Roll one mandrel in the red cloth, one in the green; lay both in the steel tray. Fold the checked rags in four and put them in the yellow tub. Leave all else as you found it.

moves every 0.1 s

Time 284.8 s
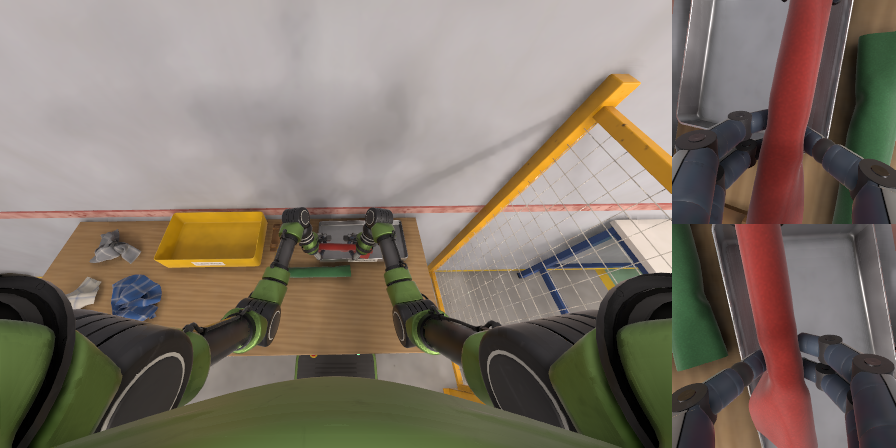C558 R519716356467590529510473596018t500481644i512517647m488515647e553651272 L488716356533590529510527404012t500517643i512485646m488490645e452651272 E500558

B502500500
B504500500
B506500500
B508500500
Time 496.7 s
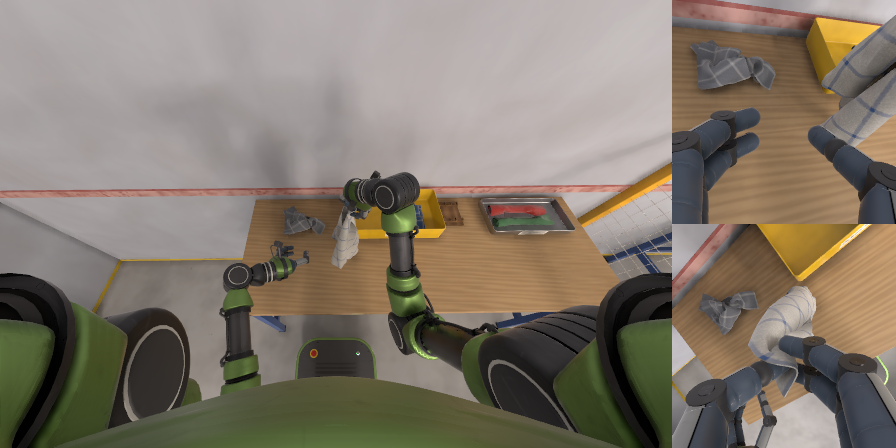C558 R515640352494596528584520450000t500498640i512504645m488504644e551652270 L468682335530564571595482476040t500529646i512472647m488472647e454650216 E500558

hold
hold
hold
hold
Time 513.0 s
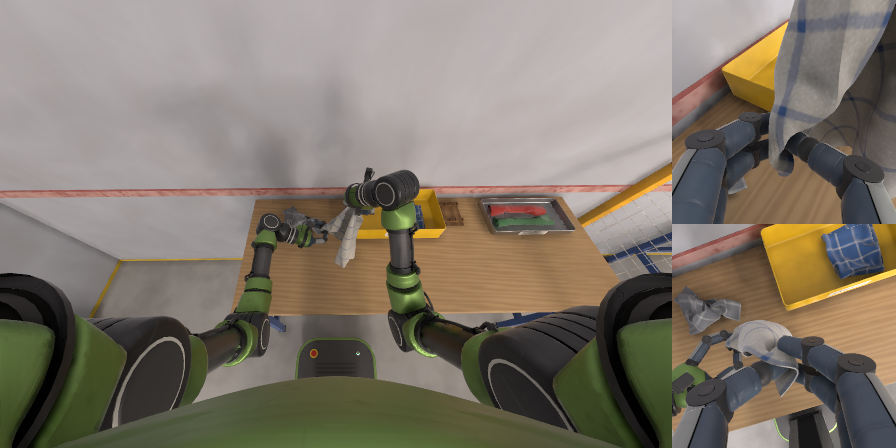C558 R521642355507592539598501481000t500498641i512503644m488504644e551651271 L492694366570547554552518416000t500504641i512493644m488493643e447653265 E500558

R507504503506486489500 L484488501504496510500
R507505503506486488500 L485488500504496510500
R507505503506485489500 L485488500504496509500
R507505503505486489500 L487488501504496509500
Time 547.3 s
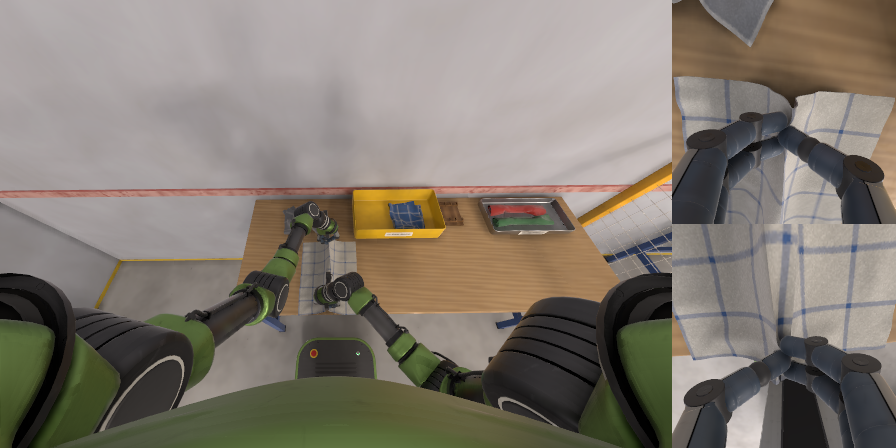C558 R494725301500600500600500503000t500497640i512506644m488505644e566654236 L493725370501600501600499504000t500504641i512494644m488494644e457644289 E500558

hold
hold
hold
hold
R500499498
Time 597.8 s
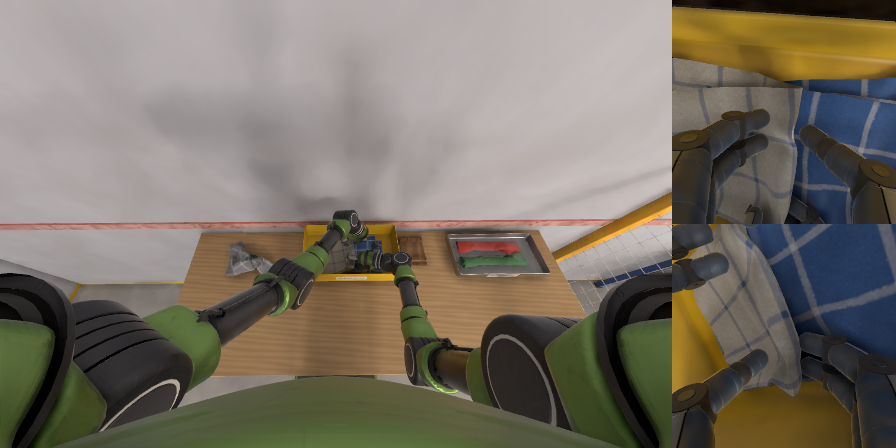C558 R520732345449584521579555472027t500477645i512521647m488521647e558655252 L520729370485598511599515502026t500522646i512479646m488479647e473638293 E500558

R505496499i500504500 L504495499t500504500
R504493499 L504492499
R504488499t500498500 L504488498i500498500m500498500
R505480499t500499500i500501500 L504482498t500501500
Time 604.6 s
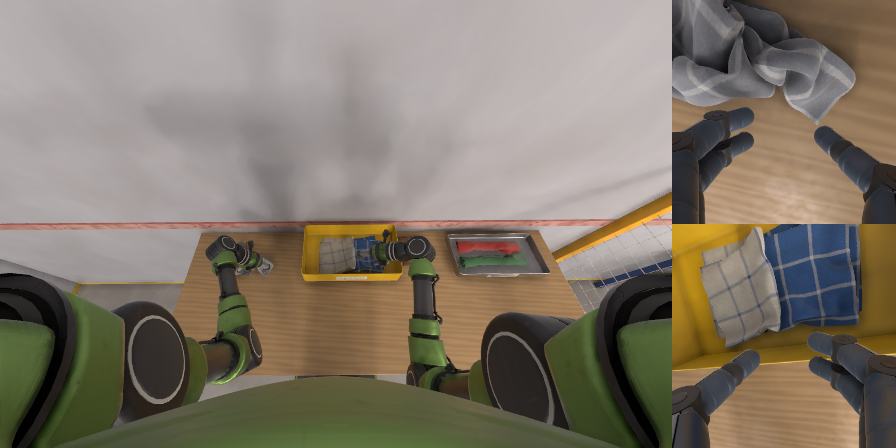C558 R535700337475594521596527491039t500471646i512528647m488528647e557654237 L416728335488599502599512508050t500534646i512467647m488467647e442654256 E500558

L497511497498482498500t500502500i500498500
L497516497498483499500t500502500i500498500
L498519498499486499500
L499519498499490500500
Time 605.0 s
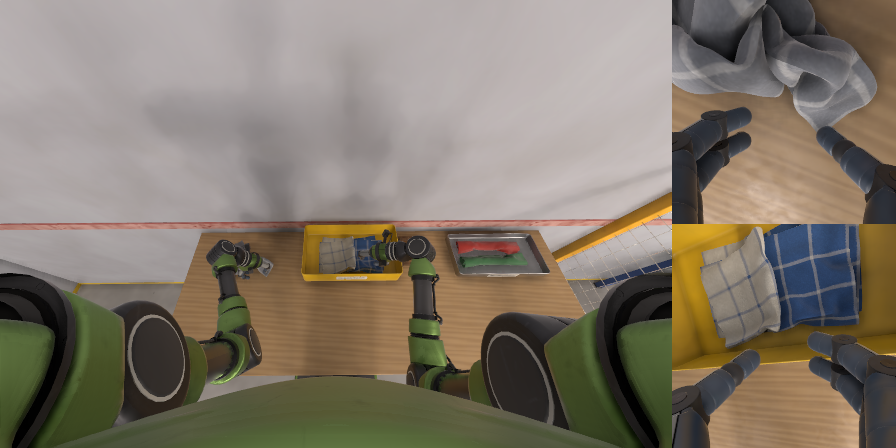C558 R535700337475594521596527491039t500471646i512528647m488528647e557655237 L415734334490599497596510527054t500536646i512465647m488465647e442654256 E500558

L499517499500494500500
L500513499
hold
hold
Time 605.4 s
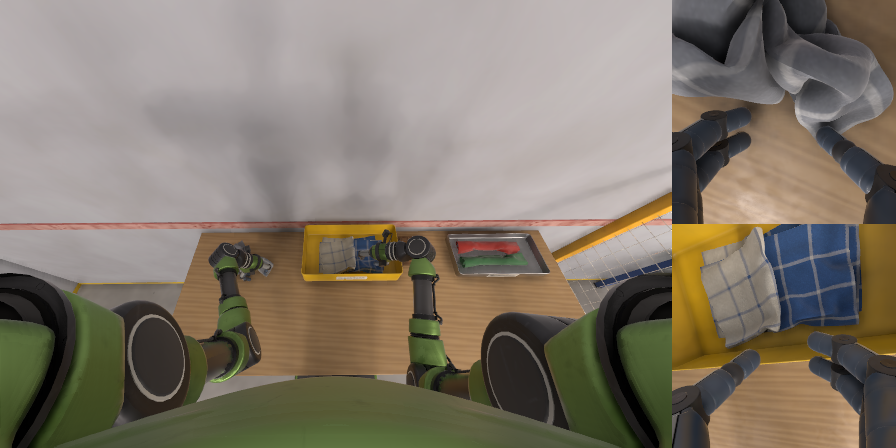C558 R535700337475594521596528491039t500471646i512528647m488528647e557655238 L415738334490599497595510531054t500536645i512465647m488465647e441654257 E500558

hold
hold
L501502497
L502502494t500502500
L504502490
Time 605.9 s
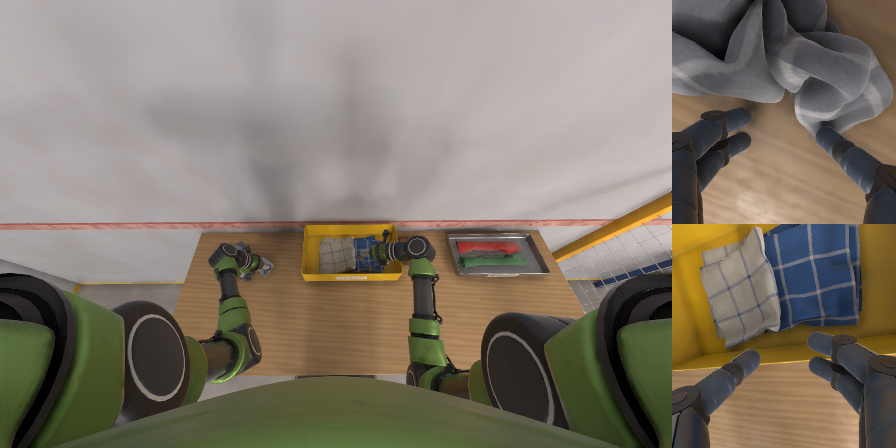C558 R535700337475594521596527491039t500471646i512528647m488528647e557655238 L415738334490600498595510531054t500536645i512465647m488465647e441654257 E500558

L506502486
L508502483
L509502482t500502501
L509502481
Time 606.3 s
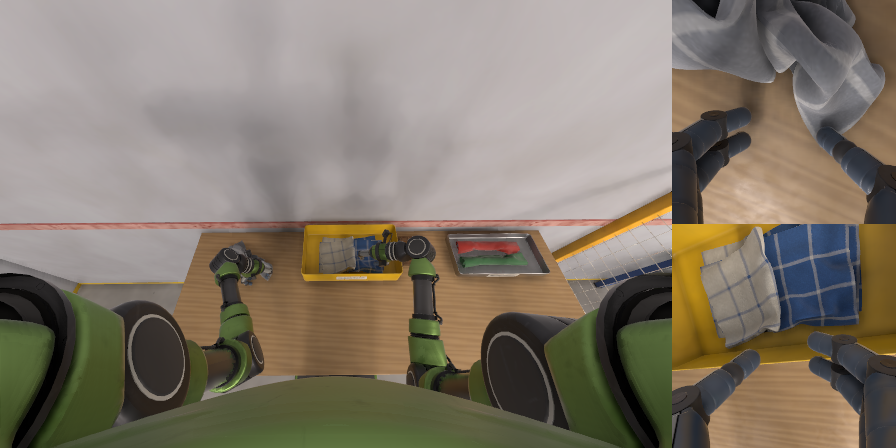C558 R535700337475594521596528491039t500471646i512528647m488528647e557655238 L417738329490600498595510531054t500536645i512465647m488465647e444655252 E500558

L509502481
L509502481t500502501
L509502481
L510502480
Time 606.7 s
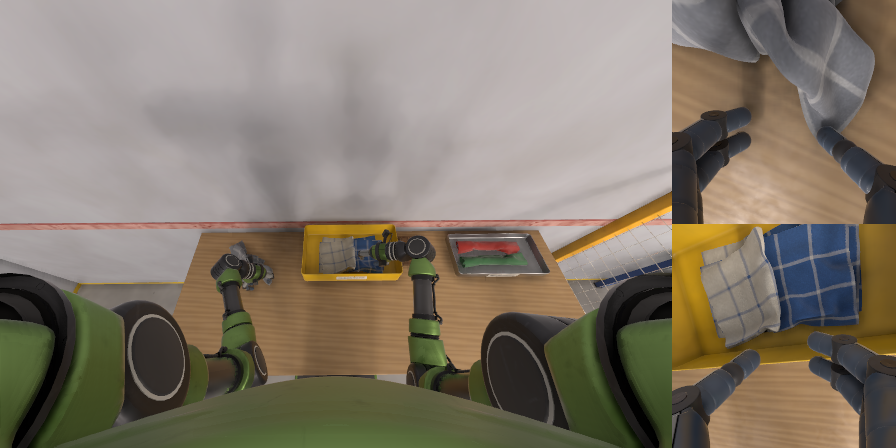C558 R535700337475594521596528491039t500471646i512528647m488528647e557655238 L420738323490600498595510531054t500536646i512465647m488465647e447655247 E500558

L510502480
L509502480
L509503481t500502500
L509503481
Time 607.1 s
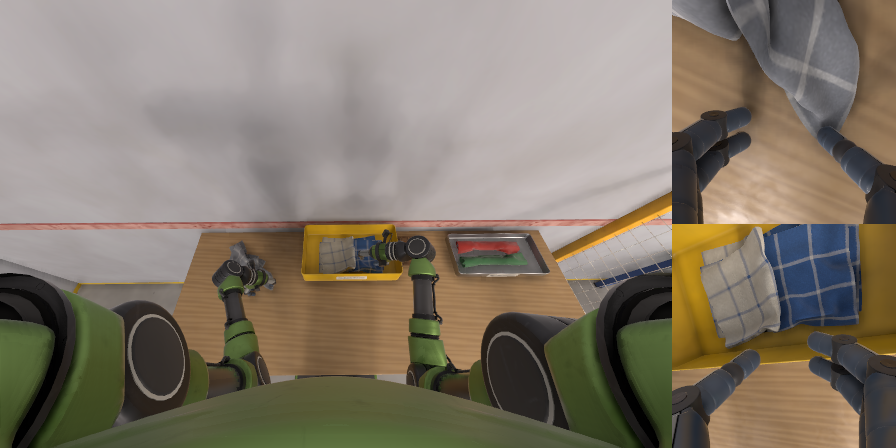C558 R535700337475594521596528491039t500471646i512528647m488528647e557655238 L423738318490600498595510531055t500537646i512465647m488465647e450655241 E500558

L509502481
L509502481
L509502480
L509502480t500502501
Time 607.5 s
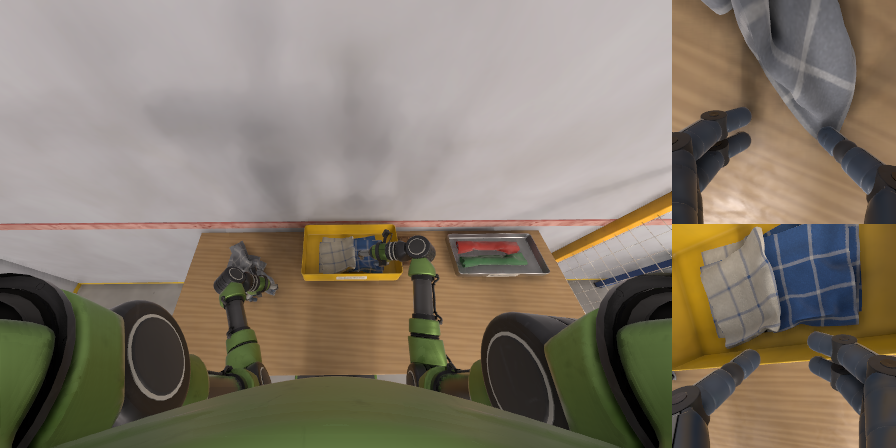C558 R535700337475594521596528491039t500471646i512528647m488528647e557655238 L426738312490600498595510531055t500537645i512465647m488465647e452654236 E500558

L509502480
L509502482
L508502483
L507502486
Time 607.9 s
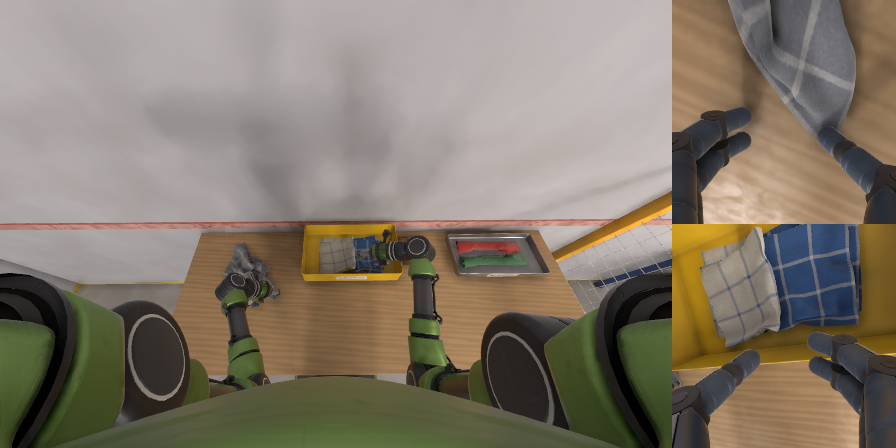C558 R535700337475594521596528491039t500471646i512528647m488528647e557655238 L429738307490600498595510531055t500537646i512465647m488465647e455653231 E500558

L505503489
L503503493
hold
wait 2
L501499497
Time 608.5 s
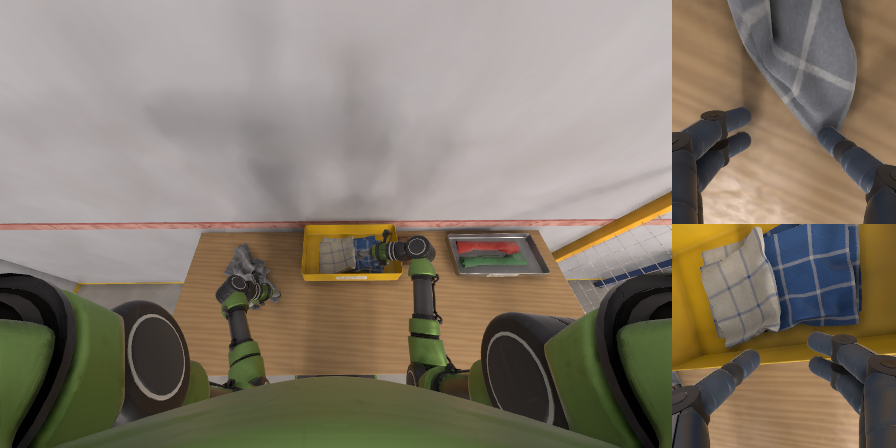C558 R535700337475594521596528491039t500471646i512528647m488528647e557655238 L430738305491600498595510531055t500537646i512465647m488465647e456653229 E500558

L501496497t500501500
L501492497499501501500t500501500
L500489498500503501500i500501500m500501500
L500490499500509501500t500495499i500503499m500503499
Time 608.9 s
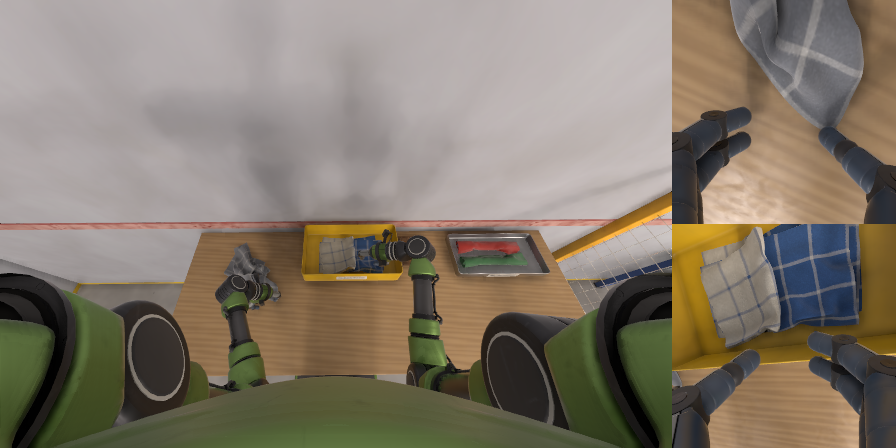C558 R535700337475594521596527491039t500471646i512528647m488528647e557655238 L430736304490599497595511530056t500538646i512465647m488465647e457653228 E500558

L500494501501515501500t500497500i500501500m500501500
L501496502501520501500t500496499i500503499m500504499
L501497503501521500500t500499500i500500501m500501500
L501497504501521500500
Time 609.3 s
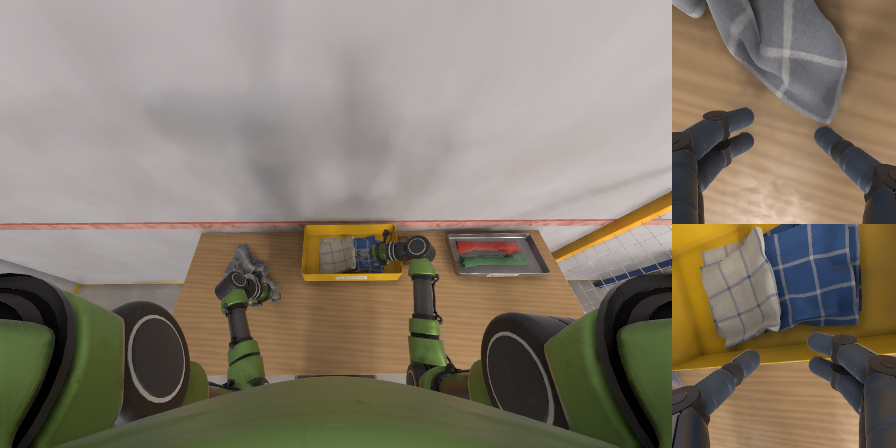C558 R535700337475594521596528491039t500471646i512528647m488528647e557655238 L430734305489599500599511510049t500534645i512467646m488468646e456653229 E500558

L501498505501521501500
L502498506501522501500t500499500i500501500
L502498506501522501500
L503499506501521500500t500496499i500504499m500503500
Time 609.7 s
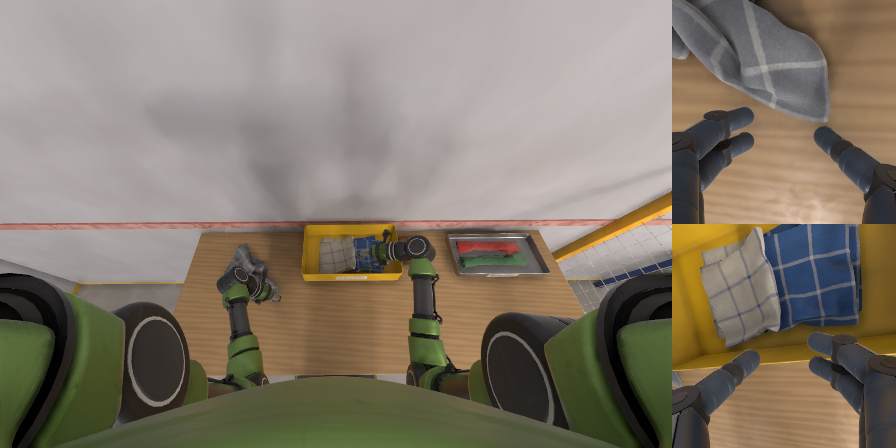C558 R535700337475594521596527491039t500471646i512528647m488528647e557655238 L431733308488599505598512484049t500534645i512467647m488468646e454654231 E500558

L503499506501521501500t500498500i500502500m500502500
L502499506501521501500t500496500i500504500m500503500
L502500506501521500500t500498501i500502500
L502503506498520498500t500495499i500504499m500504499
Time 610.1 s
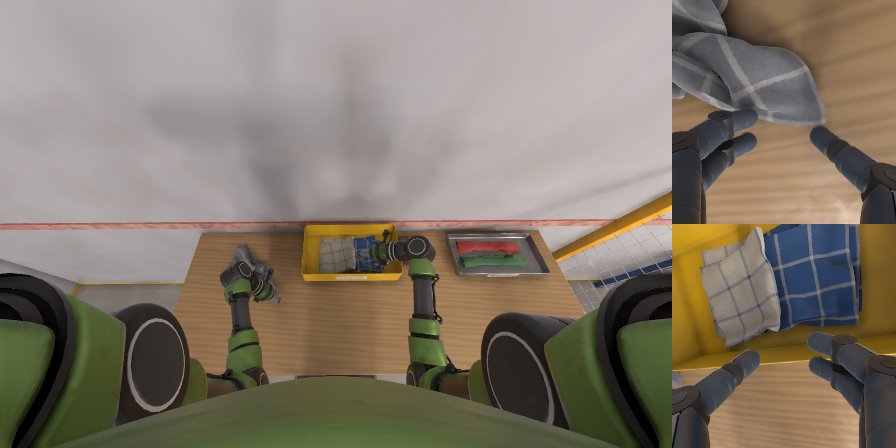C558 R535700337475594521596527491039t500471646i512528647m488528647e557655238 L431733310489599509591514460043t500530645i512471647m488470646e452654234 E500558

L502506506496518496500t500500501i500501500m500500501
L502505505496512496500t500501500m500500501
L501503502
L501501500499502499500
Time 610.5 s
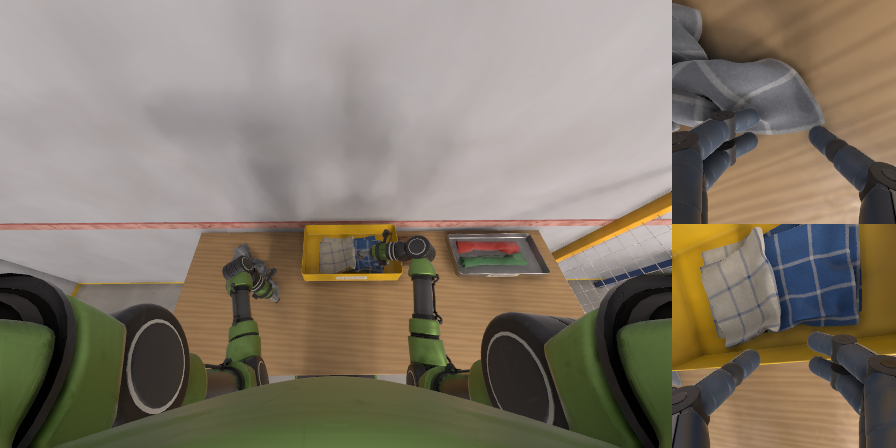C558 R535700337475594521596527491039t500471646i512528647m488528647e557655237 L432735312495600507583508445042t500530645i512472647m488471647e449655240 E500558

hold
hold
hold
L499500501499500500500
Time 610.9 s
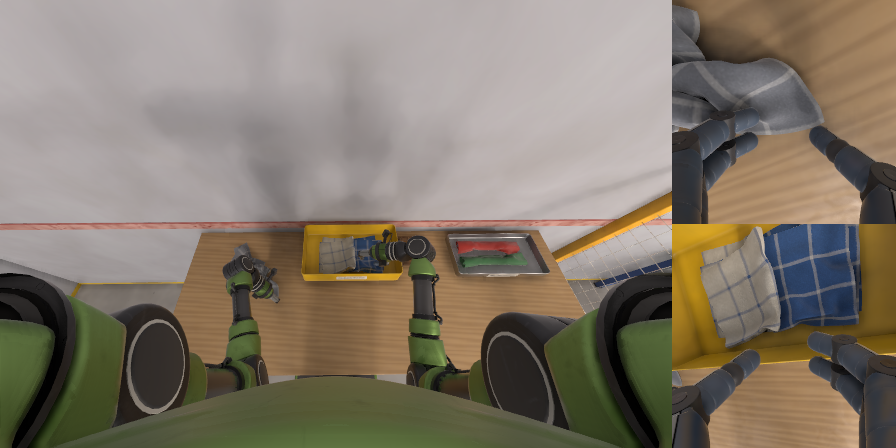C558 R535700337475594521596528491039t500471646i512528647m488528647e557655238 L432735312495600506583508445042t500530645i512472647m488471647e449655240 E500558

L499501504498500499500m500502499
L499503505497501498500t500499500m500501499
L499505504496501497500
L499506503
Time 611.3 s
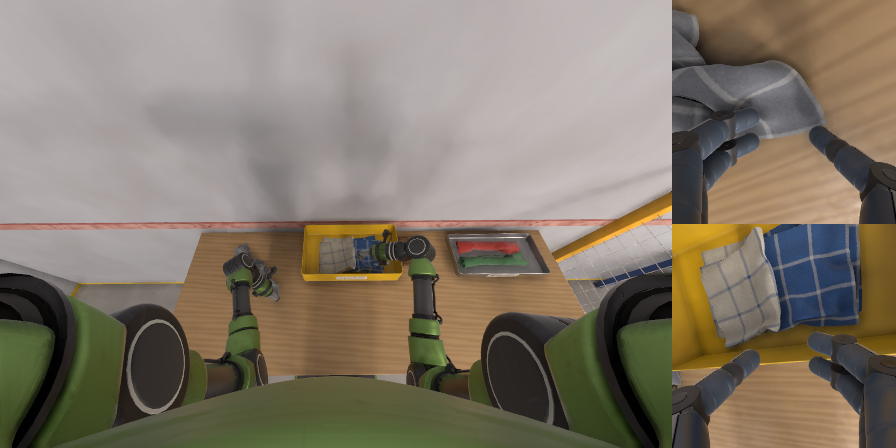C558 R535700337475594521596527491039t500471646i512528647m488528647e557655238 L432736313497600503583505444041t500530645i512472647m488472646e448655244 E500558

L499507501
L500508499
L500506499
L500504499
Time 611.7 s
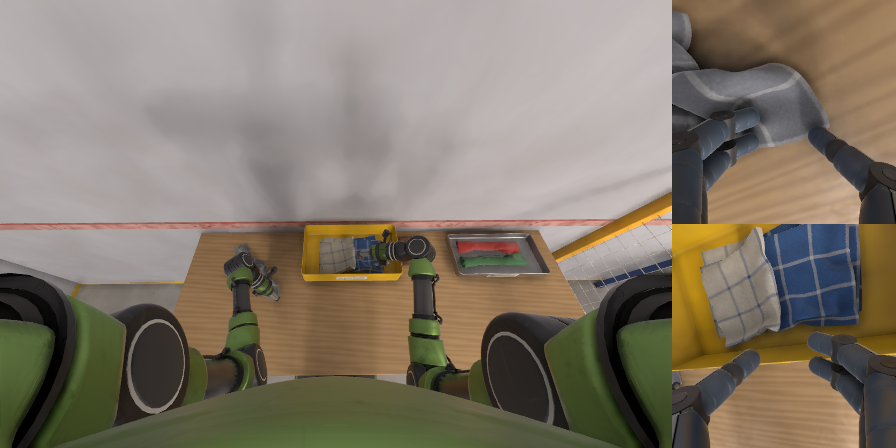C558 R535700337475594521596527491039t500471646i512528647m488528647e557655238 L432739314498600502583503444040t500529645i512472647m488472646e447655246 E500558

hold
hold
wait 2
Li500502500m500501500
Lt500496499i500504499m500503499
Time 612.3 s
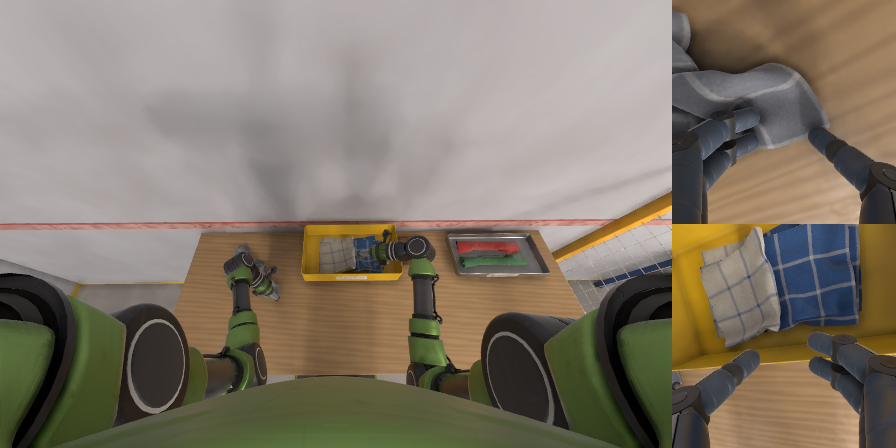C558 R535700337475594521596528491039t500471646i512528647m488528647e557655238 L432739314498600501583502444040t500529645i512472647m488472646e447655247 E500558

Lt500488497i500510498m500509498
L501502499t500481494i500514496m500514496
Lt500485496m500512498
Lt500493499i500507499m500507499
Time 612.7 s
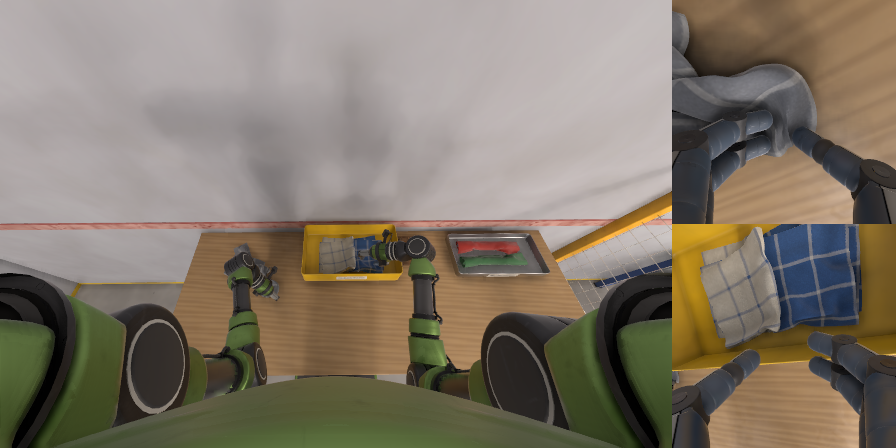C558 R535700337475594521596527491039t500471646i512528647m488528647e557655238 L432739314498600502583503444012t500513640i512484643m488484643e447655246 E500558

L500500498t500501502i500502501m500501501
Lt500504503i500499502m500499502
Lm500498502
Lt500505503i500496502m500496502
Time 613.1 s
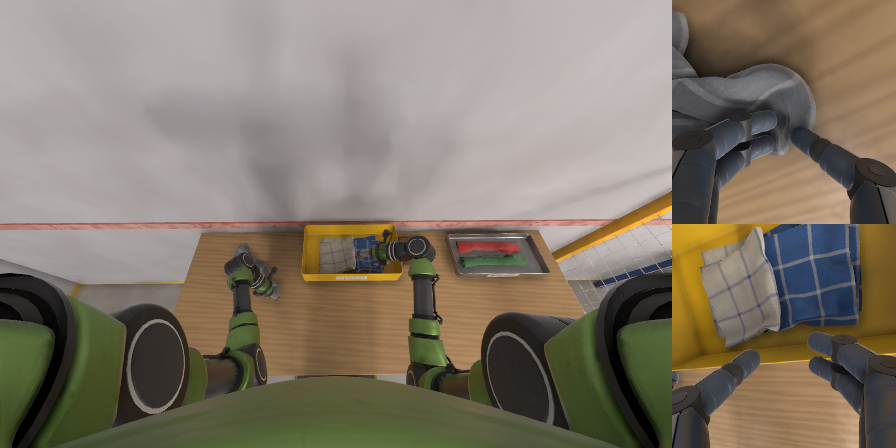C558 R535700337475594521596528491039t500471646i512528647m488528647e557655238 L432739314498600502583503444012t500514643i512485644m488485645e447655246 E500558

L501500499t500509503i500492502m500493502
Lt500510502i500491502m500491502
Lt500510502i500492501m500492501
Lt500509502i500493501m500493501
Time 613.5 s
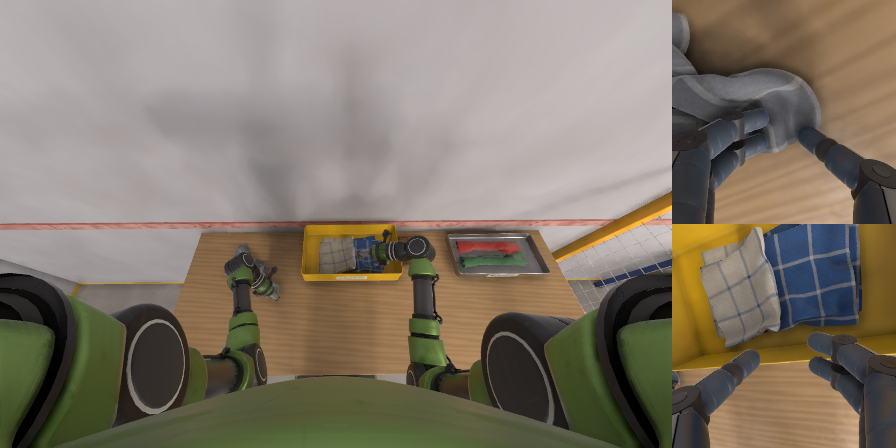C558 R535700337475594521596528491039t500471646i512528647m488528647e557655238 L432739314498600502583503444026t500521644i512478646m488479646e447655246 E500558

Lt500508502m500494501
Lt500508502
Lt500502501i500500499m500499500
L501502498t500496499i500505499m500505499
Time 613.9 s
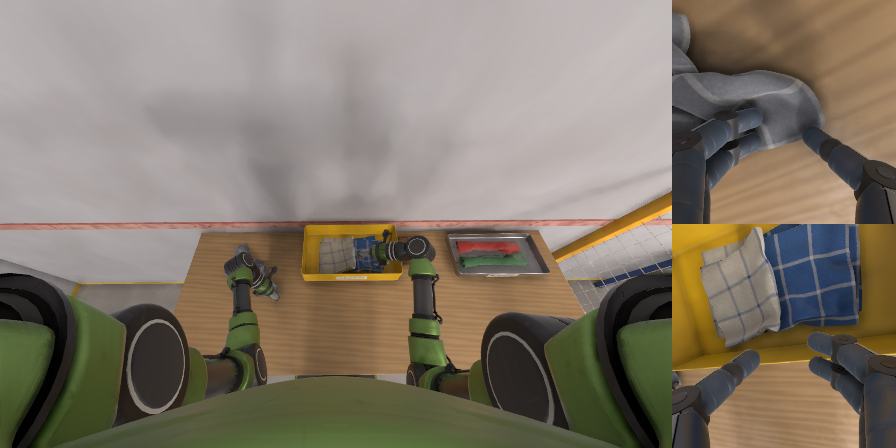C558 R535700337475594521596528491039t500471646i512528647m488528647e557655238 L432739314498600502583503444033t500524645i512474647m488474647e447655246 E500558

Lt500489497i500510498m500510498
L501502498t500484495i500513497m500514497
Lt500488496m500510497
L500501498t500495499i500505499m500505499
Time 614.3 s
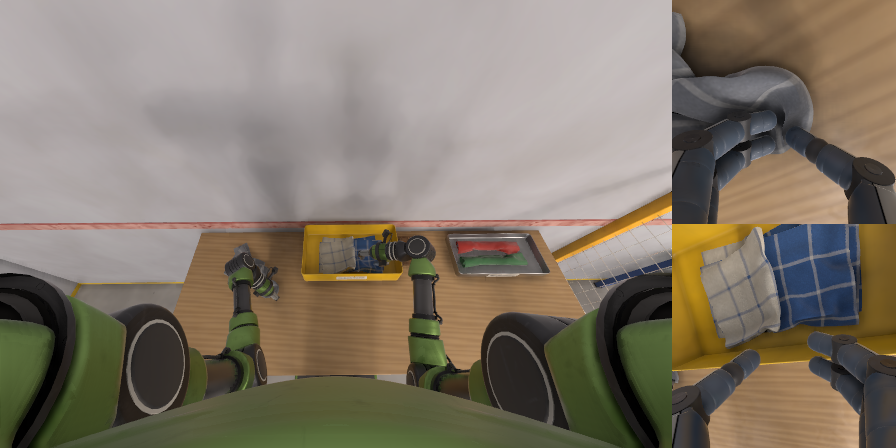C558 R535700337475594521596527491039t500471646i512528647m488528647e557655238 L432739314498600502583503444006t500509641i512486644m488487644e447655246 E500558

Lt500501502i500501501m500501501
Lt500503502i500499501m500499501
L501500499t500507503i500496502m500496502
L501500499t500510503i500493502m500493502
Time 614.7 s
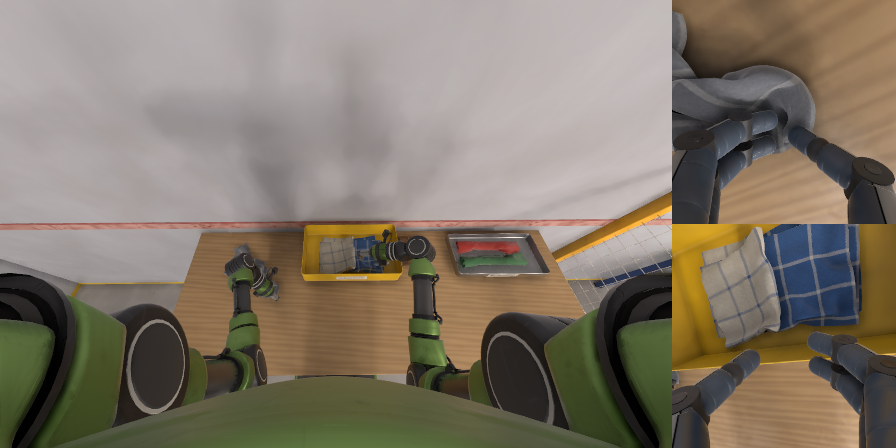C558 R535700337475594521596528491039t500471646i512528647m488528647e557655238 L432739313497600502583503444009t500512643i512486644m488487644e447655246 E500558

Lt500510503i500493502m500492502
Lt500510502i500493502m500493502
Lt500507502i500497501m500496502
Li500498501m500497501
L501502498t500499500i500502500m500501500
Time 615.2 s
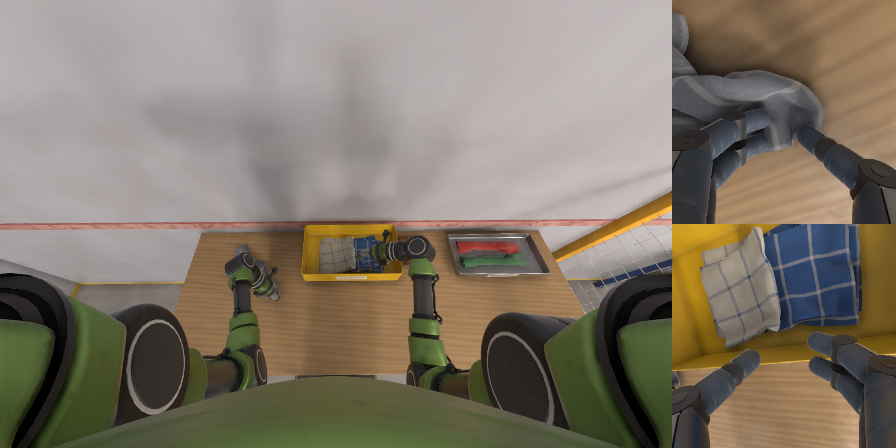C558 R535700337475594521596528491039t500471646i512528647m488528647e557655238 L432739314497600502583503444022t500520645i512480646m488480646e447655246 E500558

Lt500493498i500506498m500505498
Lt500489496i500509497m500508497
Lt500483493i500513495m500513495
L501501498t500486494i500512496m500511496
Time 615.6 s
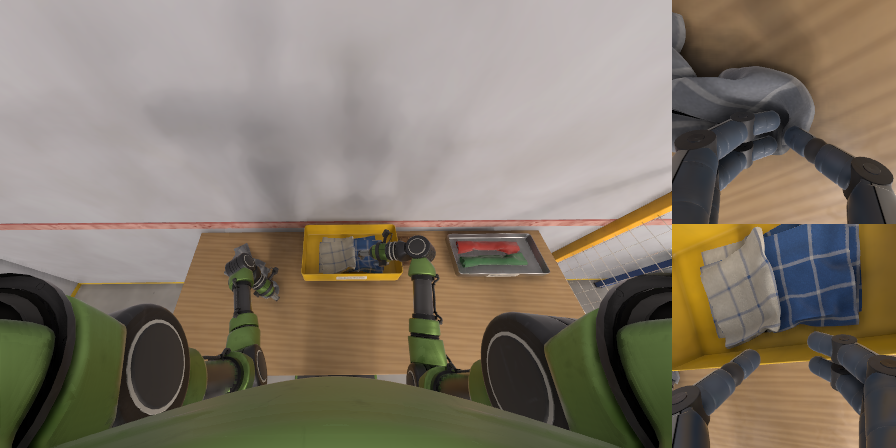C558 R535700337475594521596527491039t500471646i512528647m488528647e557655238 L433739313498600502583503444000t500506640i512490643m488490643e447655245 E500558

Lt500493497i500507498m500507498
Lt500498500i500503500m500504500
Lt500499501i500502500m500503500
Lt500495499i500505499m500505499
L501500499t500494498i500506498m500506498
Lt500490495i500510496m500510496
L501501498
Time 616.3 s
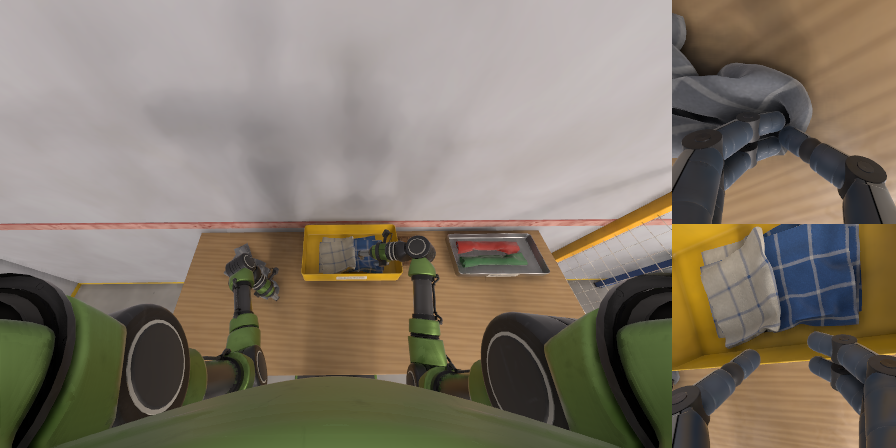C558 R535700337475594521596527491039t500471646i512528647m488528647e557655238 L433739313497600502583503444000t500504640i512493643m488491643e447655245 E500558

L501501498t500489495i500510496m500511496
Lt500483490i500515493m500516493
L502501498t500482490i500516493m500517493
Lt500482489i500516492m500517492
L502501498
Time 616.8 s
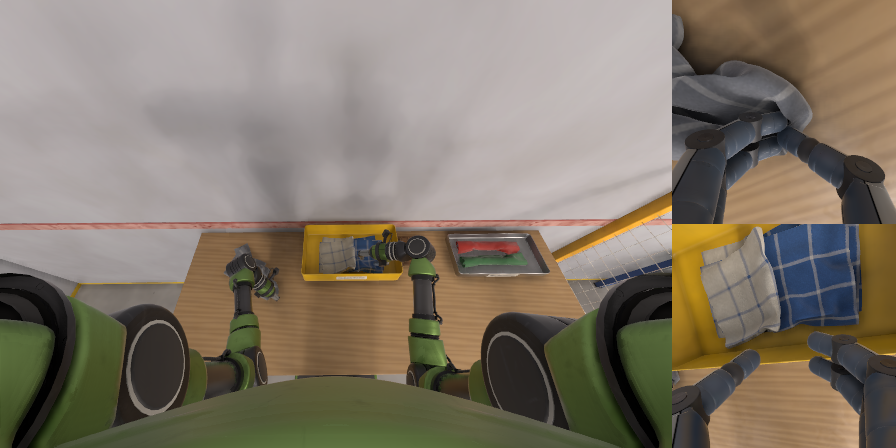C558 R535700337475594521596527491039t500471646i512528647m488528647e557655238 L433739313497600502583503444000t500503640i512494643m488492644e448655245 E500558

Li500516492m500518492
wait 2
Lt500482489
L500500498
L500496498501498500500
L501491498503497500500
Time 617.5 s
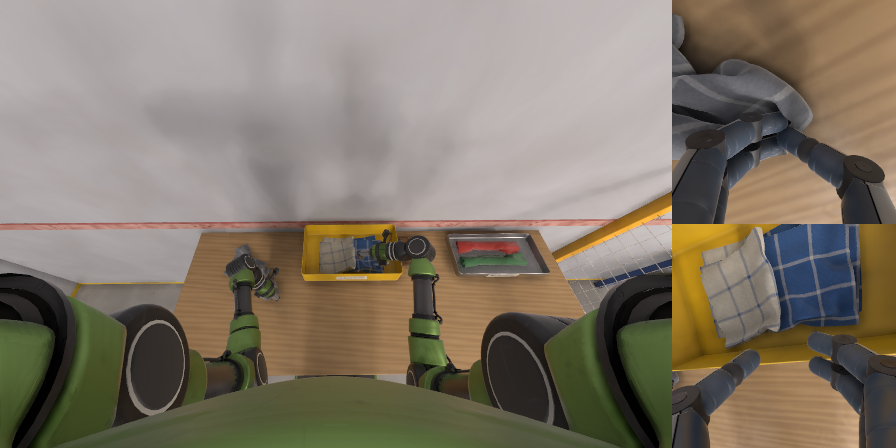C558 R535700337475594521596527491039t500471646i512528647m488528647e557655238 L434739313497600502583504445000t500503640i512494643m488493644e448655244 E500558

L501484498505495501500m500517491
L501478498506493501500i500517492m500517491
L500473498507491501500t500482490
L500470498506490500500
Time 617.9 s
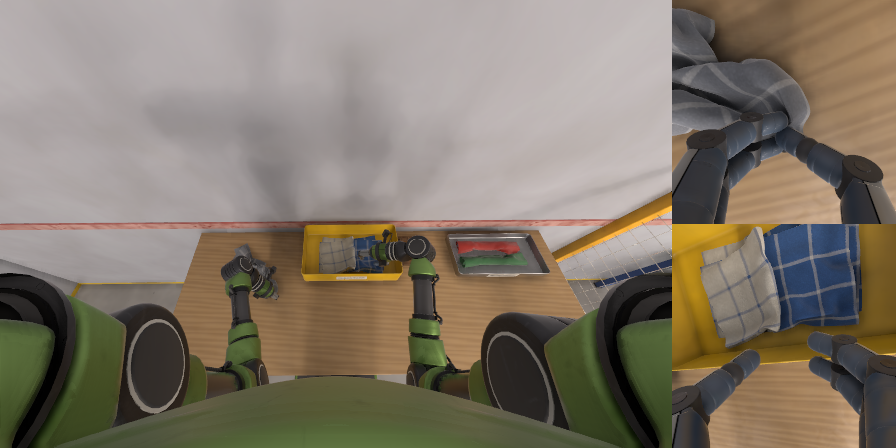C558 R535700337475594521596528491039t500471646i512528647m488528647e557655238 L434731312496599509588508452000t500502640i512494644m488493644e450655238 E500558

L499469499506488498500
L498469499505486497500t500482489m500518490
L498469499505485496500i500518491
L497469499504485496500
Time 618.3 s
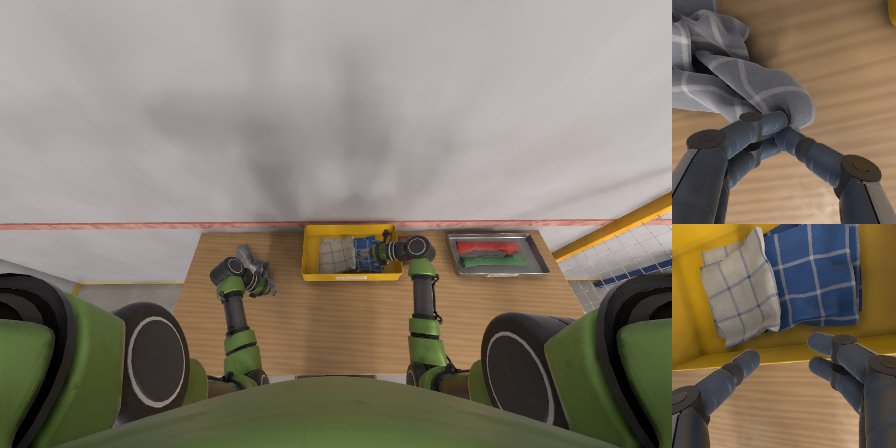C558 R535700337475594521596528491039t500471646i512528647m488528647e557655238 L433720312497599515594507468000t500502640i512494644m488493645e453654232 E500558

L496469498504485496500
L495469498505485496500
L495469497505484496500
L495469498505485496500
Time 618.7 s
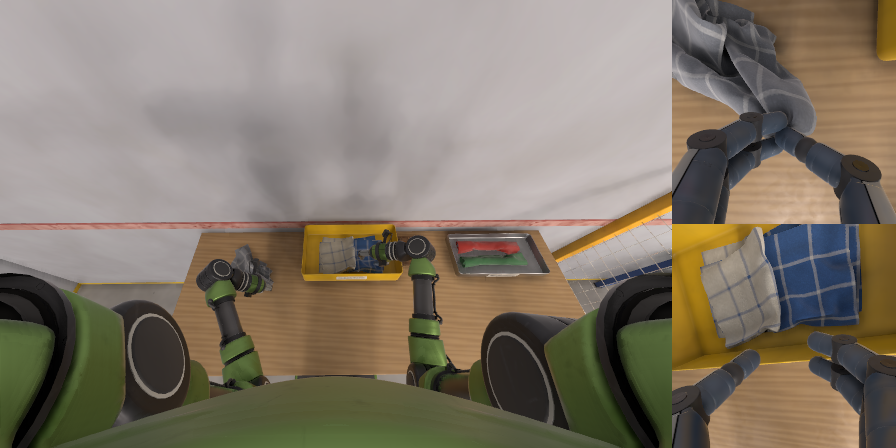C558 R535700337475594521596528491039t500471646i512528647m488528647e557655238 L432709312499598520599504486000t500502640i512494644m488494644e457653229 E500558

L495471498504486496500
L495475499503488496500
L495480499503490497500
L496486499502492498500
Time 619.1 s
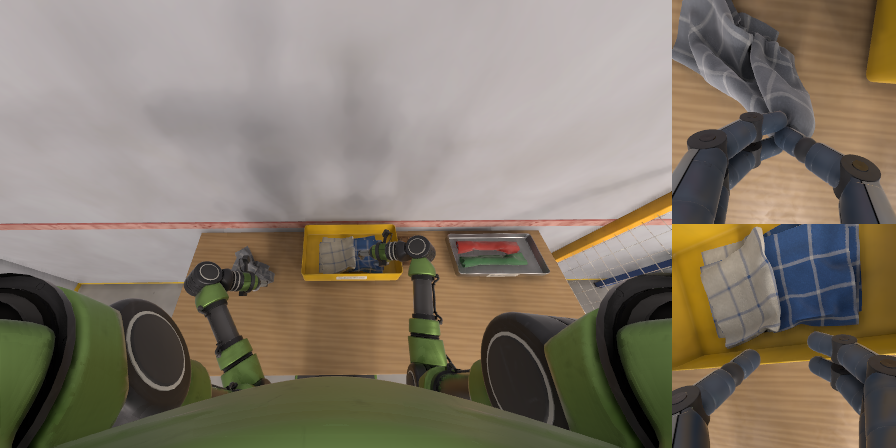C558 R535700337475594521596528491039t500471646i512528647m488528647e557655238 L430701312500597524600500500000t500501640i512494644m488494644e459652227 E500558

L498492498m500518490
hold
Li500519490
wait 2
L501499500m500519490
hold
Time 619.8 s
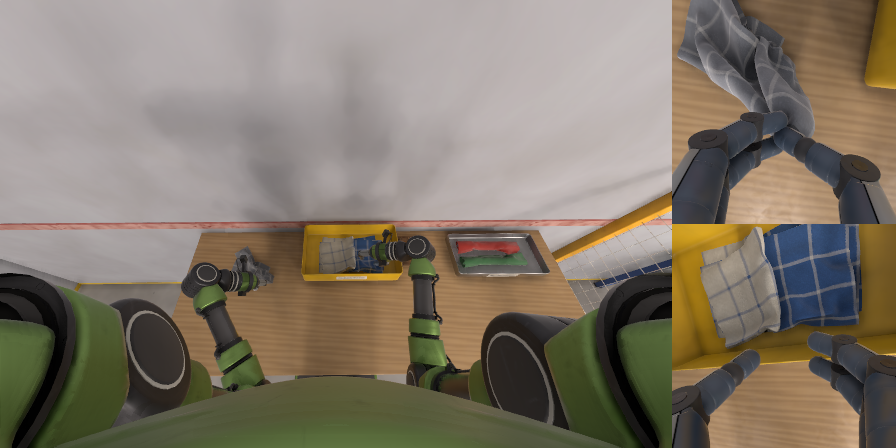C558 R535700337475594521596527491039t500471646i512528647m488528647e557655238 L430700312500597524600499503000t500501640i512494645m488494644e460652227 E500558

L501499500 B499501500
L502500501t500482489 B498502500
L502500501 B498502500
R500499498 L503500501 B498503500
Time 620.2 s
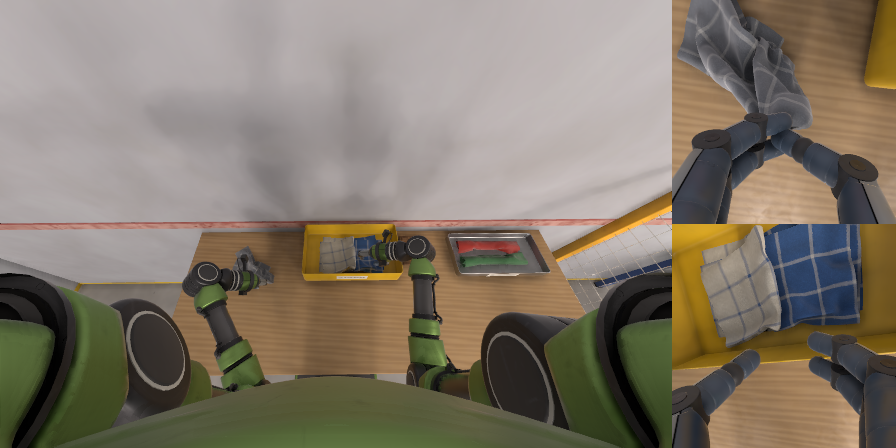C558 R535700337475594521596528491039t500471646i512528647m488528647e557655238 L430700313500597524600499503000t500499639i512498643m488496644e460652227 E500558

L504499502 B497504500
L505499504 B496504500
L505499504 B496504500
L506500504 B496505500
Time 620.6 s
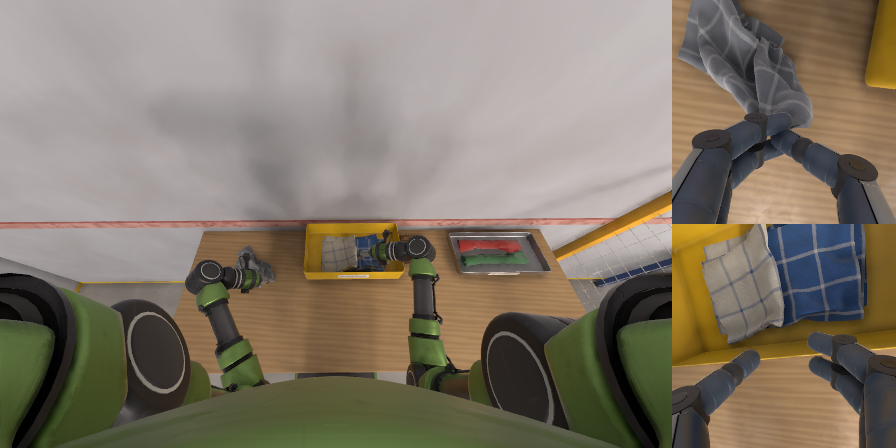C558 R535700337475594521596527491039t500471646i512528647m488528647e557655238 L432700314500597524600499503000t500498639i512498643m488496644e459652227 E500558

L507500505 B495506499
L508500506 B494507499
L508499506 B494507500
L509499506 B494507500
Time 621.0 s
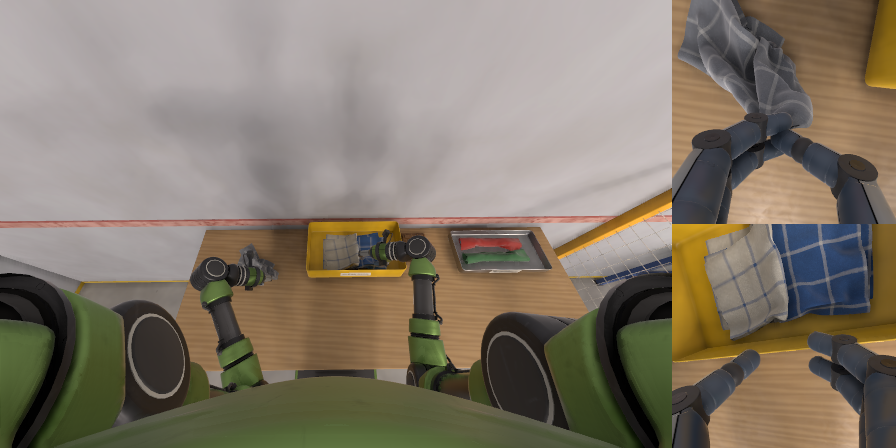C558 R535700337475594521596528491039t500471646i512528647m488528647e557655238 L434700316500597524600499503000t500498639i512498643m488496644e457652227 E500558

L509499507 B493508500
L511499508 B492509500
L511499509 B492509500
L511499509 B492509500
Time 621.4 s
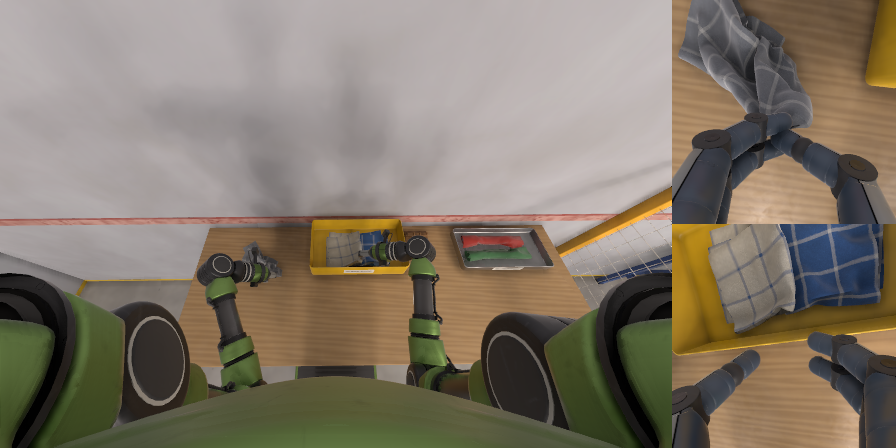C558 R535700337475594521596528491039t500471646i512528647m488528647e557655238 L438700319500597524600499503000t500498639i512498643m488496644e455653227 E500558

L512500510 B492510500
L512500510 B491510499
L513500510 B491511499
L513499510 B491511500
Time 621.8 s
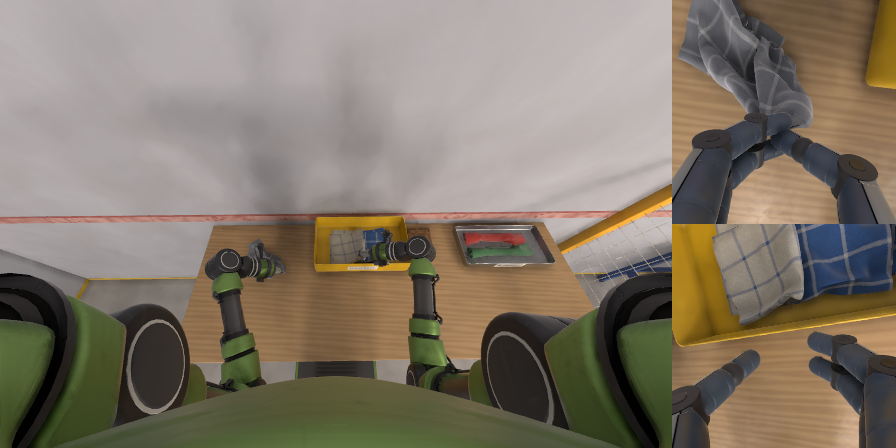C558 R535700337475594521596527491039t500471646i512528647m488528647e557655238 L442700323500597524600500503000t500498639i512498643m488496644e453653228 E500558

L514499511 B490511500
L514499512 B489511500
L515499511 B490512499
L515499511 B490512499
